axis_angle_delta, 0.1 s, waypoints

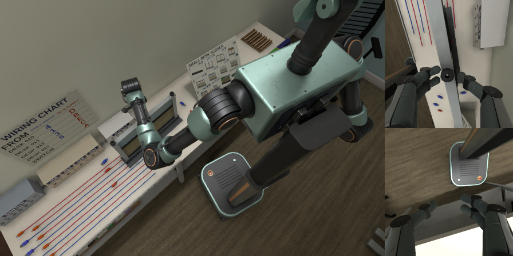R 130 -256 134, -5 4 -100, 2 100 4, 45, tips 0 -31 145, 12 30 146, -12 30 146. L 423 423 294, -3 0 -100, 100 8 -3, 32, tips 0 25 146, 12 -24 147, -12 -24 147. Base. Camera -177 459 1271, 39 -21 -90, -47 -88 0

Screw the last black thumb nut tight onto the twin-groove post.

right position: 0.0 0.0 0.0; gripper: 4.5; thumb: 0.0 0.0 0.0; index: 0.0 0.0 0.0; middle: 0.0 0.0 0.0
left position: 0.0 0.0 0.0; rotation: 0.00 0.00 1.00 10.8; gripper: 3.2; thumb: 0.0 0.1 0.0; index: 0.0 0.1 0.0; middle: 0.0 0.1 0.0
base: 0.1 0.0 0.0
